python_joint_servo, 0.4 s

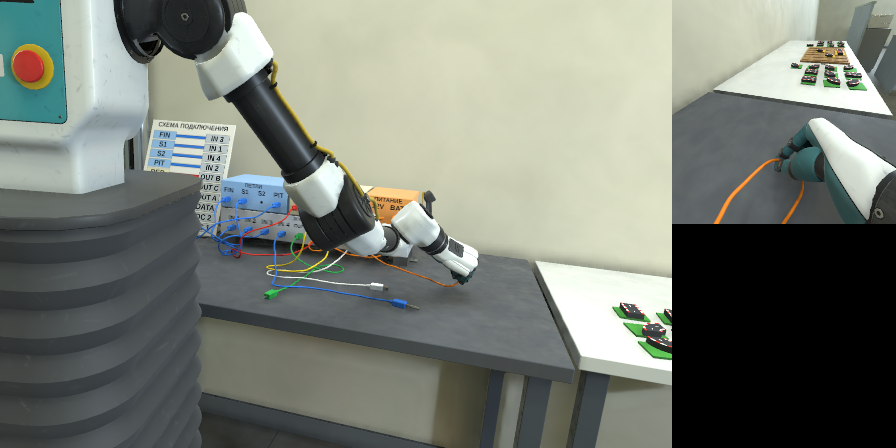R joints 14 34 55 -16 -44 123, 475 -648 40, 60 -12 -79, -20 -98 0, 0, tips 15 42 126, 19 51 126, 7 45 63, -10 42 56, -22 42 51. Torso joints 417. Base. Camera -613 -406 395, 97 5 -23, 7 -100 6
arm.servo_j([0.239, 0.588, 0.967, -0.273, -0.776, 2.144])
arm.gripper.move(0.000)
arm.move_thumb(0.015, 0.042, 0.126)
arm.move_index(0.019, 0.051, 0.126)
arm.move_middle(0.007, 0.045, 0.063)
arm.move_ring(-0.010, 0.042, 0.056)
arm.move_little(-0.022, 0.042, 0.051)
torso.move(0.417)
base.move(0.000, 0.000, 0.000)

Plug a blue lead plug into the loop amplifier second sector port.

arm.servo_j([0.255, 0.560, 0.899, -0.331, -0.727, 2.184])
arm.move_thumb(0.017, 0.061, 0.119)
arm.move_index(0.020, 0.033, 0.118)
arm.move_little(-0.021, 0.041, 0.052)
